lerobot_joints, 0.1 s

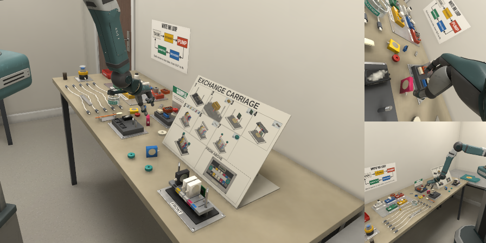R joints 27 70 94 -37 -19, 622 -281 74, 18 -31 -94, 95 -19 24, 36, tips 15 12 124, 15 82 125, 6 44 74. Torso joints 836. Base. Camera -479 -528 541, 90 8 -42, 12 -99 7
{"j1.pos": 26.8, "j2.pos": 69.7, "j3.pos": 94.4, "j4.pos": -37.1, "j5.pos": -18.9, "grip.pos": 38, "thumb_x.pos": 15.2, "thumb_y.pos": 11.7, "thumb_z.pos": 124.4, "index_x.pos": 15.2, "index_y.pos": 81.7, "index_z.pos": 125.1, "middle_x.pos": 6.3, "middle_y.pos": 43.8, "middle_z.pos": 74.1, "t1.pos": 835.6, "forward.pos": 0.0, "left.pos": 0.0, "turn_left.pos": 0.0}

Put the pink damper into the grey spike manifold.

{"j1.pos": 25.5, "j2.pos": 70.1, "j3.pos": 94.1, "j4.pos": -36.2, "j5.pos": -37.6, "grip.pos": 38, "thumb_x.pos": 14.7, "thumb_y.pos": 11.6, "thumb_z.pos": 124.1, "index_x.pos": 15.1, "index_y.pos": 82.1, "index_z.pos": 125.1, "middle_x.pos": 6.3, "middle_y.pos": 44.0, "middle_z.pos": 73.6, "t1.pos": 835.5, "forward.pos": 0.4, "left.pos": 0.0, "turn_left.pos": 0.0}
